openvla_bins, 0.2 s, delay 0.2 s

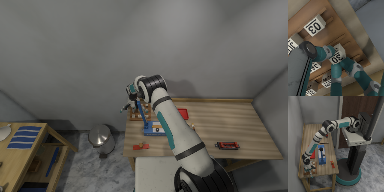R -83 110 1131, 0 62 78, 1 -78 62, 15, tips 0 -16 146, 108 -35 134, 8 13 145, -9 13 146, -108 -35 134. Base. Camera 1003, 0 -62 -78

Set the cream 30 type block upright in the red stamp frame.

157 123 115 128 128 128 0 128 128 128 125 129 130 128 128 128 128 127 128 131 129 130 128 128 128
